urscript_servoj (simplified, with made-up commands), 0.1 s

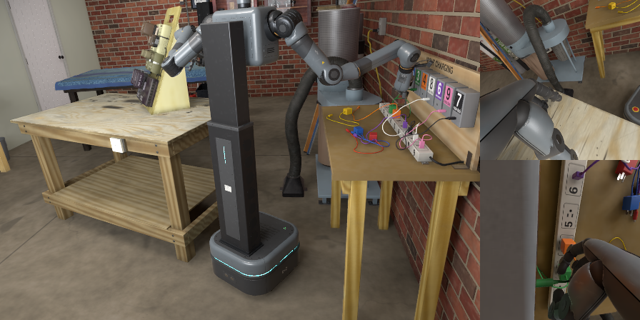R joints 17 28 39 79 37 -96 153, 534 -599 1034, 88 10 -46, -47 23 -85, 12, tips 17 26 108, 26 66 109, 6 44 75, -13 40 67. L joints -44 31 63 132 87 -101 -34, 181 521 1141, -21 -4 -98, -92 34 18, 71, tips 17 13 122, 29 -104 124, 6 -44 75, -13 -40 67. Torso joints 837. Base. Camera -1244 -1138 1438, 66 64 -39, 67 -74 -8
right: servoj([0.2954, 0.4971, 0.6800, 1.3760, 0.6476, -1.6776, 2.6775])
right: rq_move(222)
right: set_thumb([0.017, 0.026, 0.108])
right: set_index([0.026, 0.066, 0.109])
right: set_middle([0.006, 0.044, 0.075])
right: set_ring([-0.013, 0.040, 0.067])
left: servoj([-0.7624, 0.5419, 1.1061, 2.3043, 1.5200, -1.7713, -0.5886])
left: rq_move(68)
left: set_thumb([0.017, 0.013, 0.122])
left: set_index([0.029, -0.104, 0.124])
left: set_middle([0.006, -0.044, 0.075])
left: set_ring([-0.013, -0.040, 0.067])
set_torso([0.837])
set_base([0.000, 0.000, 0.0000])

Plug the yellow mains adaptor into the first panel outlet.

right: servoj([0.2595, 0.4715, 0.7005, 1.4535, 0.6497, -1.7140, 2.6869])
right: rq_move(223)
right: set_index([0.025, 0.067, 0.109])
right: set_ring([-0.013, 0.040, 0.066])
left: servoj([-0.7628, 0.5414, 1.1074, 2.3034, 1.5211, -1.7718, -0.5901])
left: set_index([0.029, -0.106, 0.124])
left: set_middle([0.006, -0.043, 0.075])
set_base([0.000, 0.000, -0.0001])
